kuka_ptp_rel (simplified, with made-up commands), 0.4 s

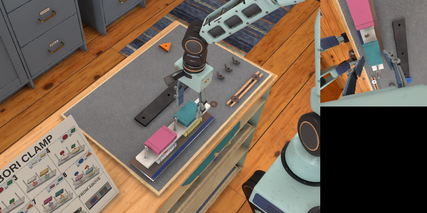R joints 31 20 41 125 -20 41 -66, 409 34 134, 0 0 -100, 100 0 0, 65. Torso joints 311. Base. Camera -1 648 1064, 40 -47 -79, -75 -66 0

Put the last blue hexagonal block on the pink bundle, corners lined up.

PTP_REL {A1 9.36, A2 -1.38, A3 3.17, A4 -9.09, A5 3.24, A6 10.62, A7 -14.10}
